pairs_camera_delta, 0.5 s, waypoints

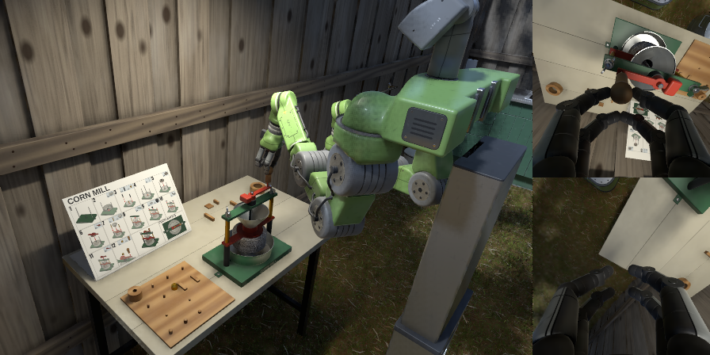R 273 -41 1524, -6 81 58, -99 -12 7, 19, tips 18 -18 146, 18 18 146, -18 18 146, -18 -18 146. L -5 -39 1351, -25 81 53, -43 40 -81, 25, tips 19 20 146, 18 -21 146, -18 -7 142, -18 5 141. Base. Camera 932, 7 -89 -46

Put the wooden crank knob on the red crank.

R: position x=+0 y=+0 z=+0 rotation rx=-0.1 ry=+0.0 rz=-0.1 grip=+1 thumb thumb_x=+0 thumb_y=+0 thumb_z=+0 index index_x=+0 index_y=+0 index_z=+0 middle middle_x=+0 middle_y=+0 middle_z=+0 ring ring_x=+0 ring_y=+0 ring_z=+0 | L: position x=-2 y=+16 z=+8 grip=-15 thumb thumb_x=+0 thumb_y=-17 thumb_z=-7 index index_x=-3 index_y=+25 index_z=-10 middle middle_x=+0 middle_y=+9 middle_z=-4 ring ring_x=+0 ring_y=-9 ring_z=-4 | base forward=+0 left=+0 turn_left=+0.0
